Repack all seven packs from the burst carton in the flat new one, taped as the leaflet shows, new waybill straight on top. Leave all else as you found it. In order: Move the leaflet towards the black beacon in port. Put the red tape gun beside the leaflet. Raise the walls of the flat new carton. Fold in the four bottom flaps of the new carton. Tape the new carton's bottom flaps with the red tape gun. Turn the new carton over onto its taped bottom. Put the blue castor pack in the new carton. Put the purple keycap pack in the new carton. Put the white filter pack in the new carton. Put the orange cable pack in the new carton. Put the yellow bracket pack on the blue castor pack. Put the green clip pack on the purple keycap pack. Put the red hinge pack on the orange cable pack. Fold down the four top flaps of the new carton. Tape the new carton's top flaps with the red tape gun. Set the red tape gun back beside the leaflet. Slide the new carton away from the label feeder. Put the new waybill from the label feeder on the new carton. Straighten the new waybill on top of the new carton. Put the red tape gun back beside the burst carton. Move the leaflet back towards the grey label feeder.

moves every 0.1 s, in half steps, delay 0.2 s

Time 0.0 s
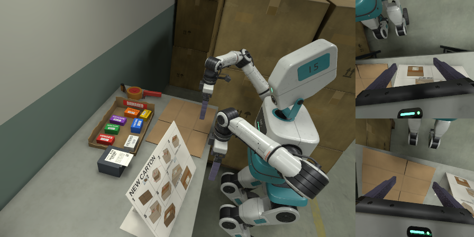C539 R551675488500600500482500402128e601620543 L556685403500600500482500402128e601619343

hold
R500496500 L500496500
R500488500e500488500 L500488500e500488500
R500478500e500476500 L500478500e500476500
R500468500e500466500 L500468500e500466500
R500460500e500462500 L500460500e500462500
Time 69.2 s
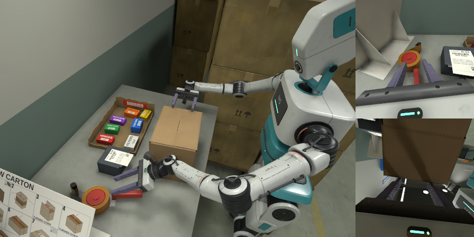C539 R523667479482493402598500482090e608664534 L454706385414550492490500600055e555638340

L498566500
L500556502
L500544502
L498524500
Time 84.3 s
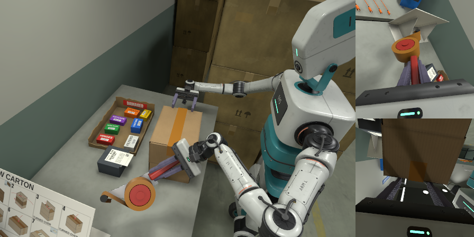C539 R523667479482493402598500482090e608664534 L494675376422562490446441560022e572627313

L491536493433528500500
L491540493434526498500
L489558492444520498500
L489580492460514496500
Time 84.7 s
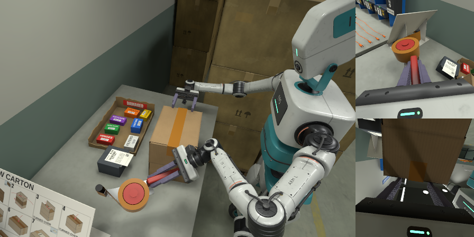C539 R523667479482493402598500482090e608664534 L492683374418553477462481590022e566629320

L491608493478506499500
L491624495e489550535
L494622497
L496604497
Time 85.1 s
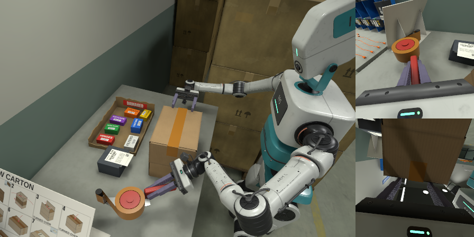C539 R523667479482493402598500482090e608664534 L490702373418550472468500595022e564635325

L498580500
L498556500498500500528
L500528500
L500508500
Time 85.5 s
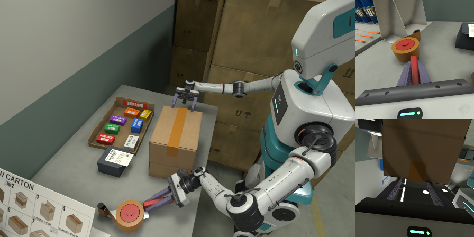C539 R523667479482493402598500482090e608664534 L489722372418550472468499595022e563646332

hold
L500504502500500500500
hold
hold
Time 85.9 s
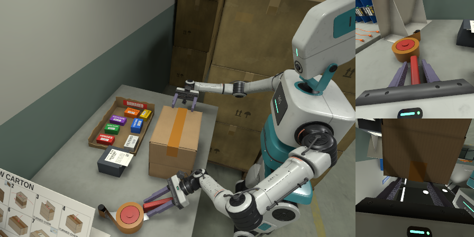C539 R523667479482493402598500482090e608664534 L489724372418549472468500595050e563647333

hold
L498504500
hold
L498504498
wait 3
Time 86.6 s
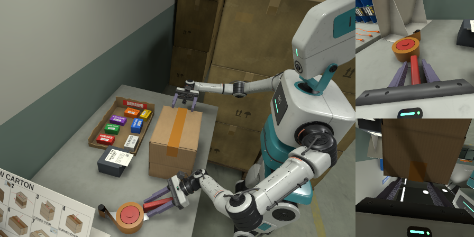C539 R523667479482493402598500482090e608664534 L490725372418549472468500595050e563648333

R503526496 L501468504511500494540
R503514496 L503438509522502487540
R502504498 L504450513536502475540
R502494502 L508478515548500465540e524444445
R502486510 L511488518548498461539e523448455
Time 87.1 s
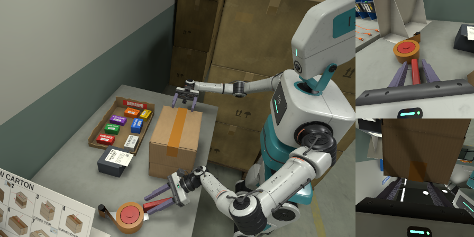C539 R523667479482494402598500482090e609664535 L490718373420555477468493595050e564642327

R503482519502500500505 L515486519544494460500e519458466
R505490523504500499500 L515486519538490461500e511468479
R505500523506498499500 L518488517534488461500e503474490
R505508523508498499500 L518488517528486464500
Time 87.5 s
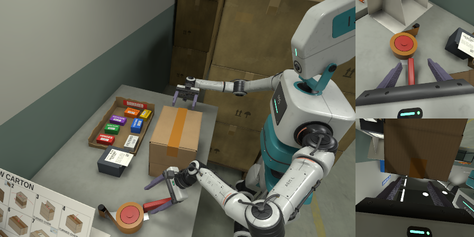C539 R523664482482497402598500482090e609662537 L493713376439579499461471587090e569632317

R505514521508500499500 L518486517523486467500
R503522519509500497500 L517486519519484468500
R502526514509500497500 L515486519516484472500
R502526512508500499500 L515486519517482478500
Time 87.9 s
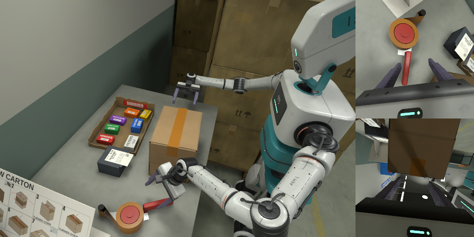C539 R524665487483502402599500483095e610660539 L496710380461591514444465575095e569627316

R502528510510500500500 L516486517517482482500
R503528509510500498500 L513486518519482485500
R503528507509500497500 L511486520522482487500
R501528506508500499500 L511486520526482490500
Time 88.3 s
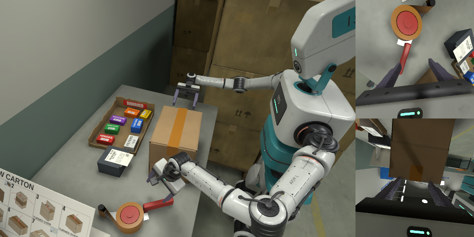C539 R525671490483509402599500483095e610659540 L499707384475594522429467562095e568626318

R501528506510500500500 L513486522530484488500
R501528504510498498500 L515486524535486485500
R501528506509500497500e497492504 L512484526539486484500
R501530504508500499500e499494504 L514482526541488480500
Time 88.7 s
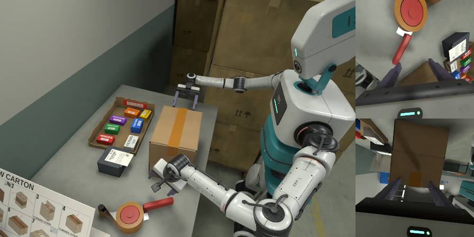C539 R525677491483516403599500483095e609659540 L502703389480591537419463545095e571627315

R501530504510500500500 L514480526544490476500
R500528502510500498500 L516480529549494473500
R500528502509500497500 L516480529551496467500
R498528498508500499500 L516478529550498461500
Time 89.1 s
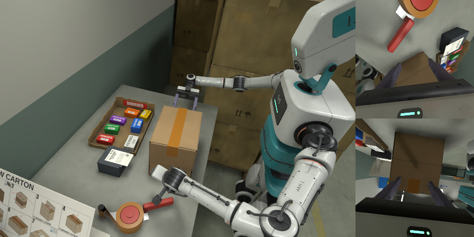C539 R525684492484523404599500483095e609658540 L505699395488578562410465525095e574630312

R499528494508500499500 L516476531549502457500
R498518486506500499500 L519474537547506457500
R497510481 L518478539540508462500e478558553
R498504486 L512486526524506477500e488542537
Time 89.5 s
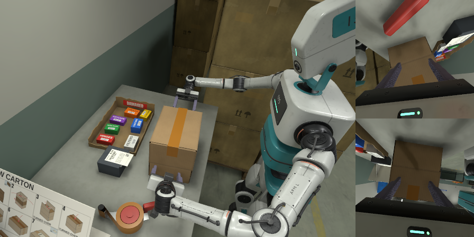C539 R525690491484530406599500483095e609658540 L509694402507546589402488514095e571642320

hold
hold
hold
hold
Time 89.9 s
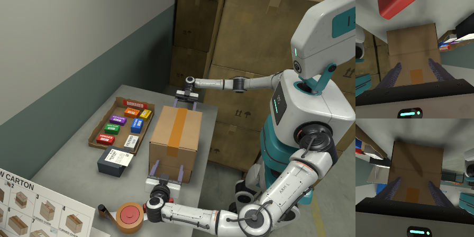C539 R525691489484531406599500483095e609659539 L511691406516530594401500517095e569648324

hold
hold
L502498500
hold
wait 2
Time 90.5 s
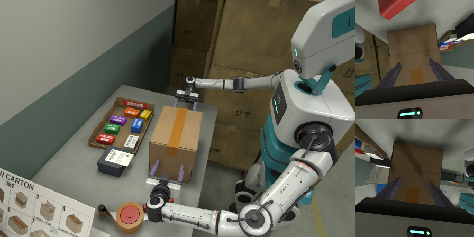C539 R525691489484531406599500483095e609659539 L511691406516531594401500517095e569647324

R496500485 L506500517500498498500
R492500471500498500500 L509500534e508516501
R493500469 L507500531e510518503
R495498477 L503498523e503512505
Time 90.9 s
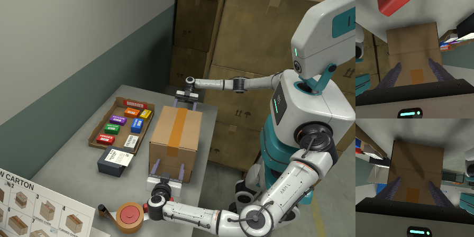C539 R524691487484531406599500484095e609659539 L512691409515530594401500516095e570648324

R500492488 L502488512e504506501
R500478490499500496500 L504476511499500496500e500502500
R500456490494502473500 L504456511496500473500e487488506
R502440488489502450500 L502440512495500451500e473478518
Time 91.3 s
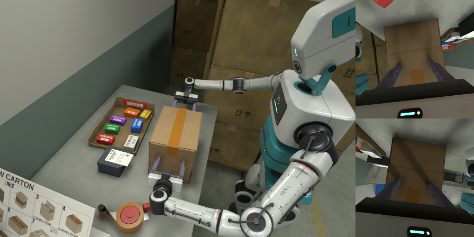C539 R524690484485531406599500484095e608660538 L512690412515531594401501516095e571650324

R500442490485502441500 L502442512495500439500e469488530
R502454488481504438500 L504454513496500435500e474502537
R502466488479508438500 L504464513498498435500e482514538
R502474488479508438500 L504470515498496435500e487516534
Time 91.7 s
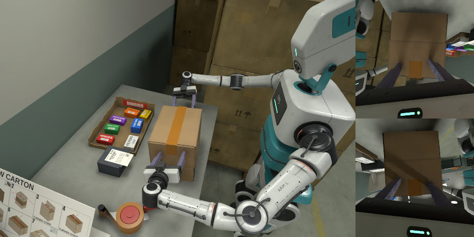C539 R524678484495527404592463485095e603654538 L512679412526527593408537515095e567647327

R502484488479510440500 L504484515498492435500e496522528
R500496488479514440500 L504494513500490435500e505530521
R502510488479516438500 L504510513498488435500e512536516
R502522488481518438500 L504522515498486435500e519542511
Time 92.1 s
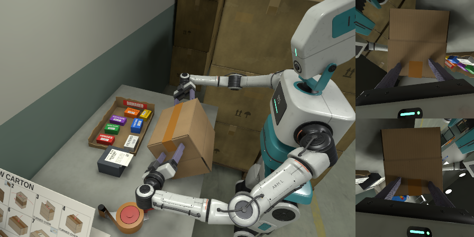C539 R526674484498513401564424489095e599653535 L513674412532514594436576511095e563650334

R502538488481520438500 L504538515495484437500e525546508
R502548488483520439500 L504546513493484436500e532546505
R502540488485520439500e549538507 L504538513489484438500e535540493
R504524488487520437500e559536513 L504522513487482437500e540528476
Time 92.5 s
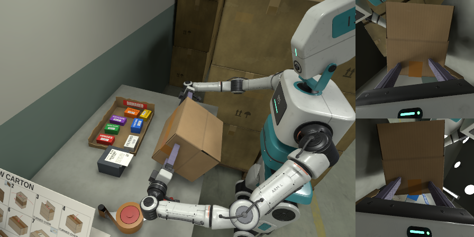C539 R526681483486501401516401497095e607661536 L513682413523501597484599503095e569661337

R505502491489520438500e563524524 L506502511485482437500e542518466
R503488490491520436500 L505488509483484439500e537504457
R503490490493518436500 L505490509481486438500e527490457
R505502491493516436500 L505502509479486440500e518480460
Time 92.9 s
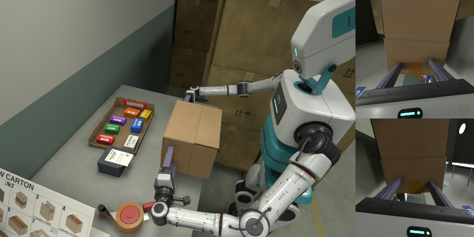C539 R527683484472502404475403505095e617666539 L513684413512502599525597495095e576665332

R505514491495514437500 L504514511479488440500e506476471
R503522490495512437500 L504524511477490440500
R503530490495510437500 L504532511477494440500
R503538490495508437500 L504540511477496438500
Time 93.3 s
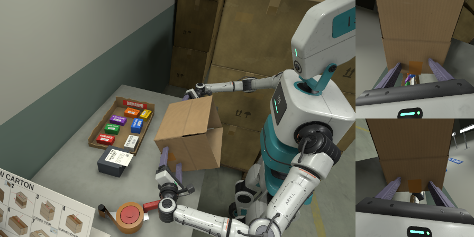C539 R528686484464516408430430515095e626661548 L513686413504516599570570485095e580660323

R503546490493506436500 L504546511479498438500
R503550490491504436500 L506550511479500438500
R503554490489502438500 L506554511481500438500
R501552490489502442500 L504554511484500443500
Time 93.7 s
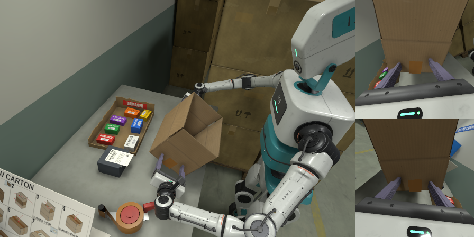C539 R529695484469528409408466520096e624658549 L513694413511527596592534480095e576658325

R500542488491502464500 L502544510491500464500
R500530488496500487500 L502530510
R500520490 L504522511
R500516490 L504518511500500500500
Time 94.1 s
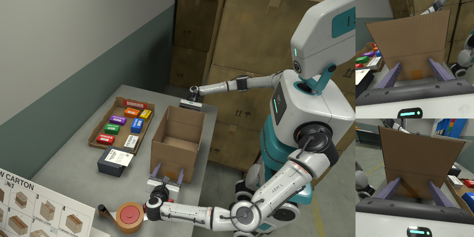C539 R530705484479531407403500522095e615659544 L513705413521531593598500478095e568659335

hold
R498502490 L502504510
hold
hold
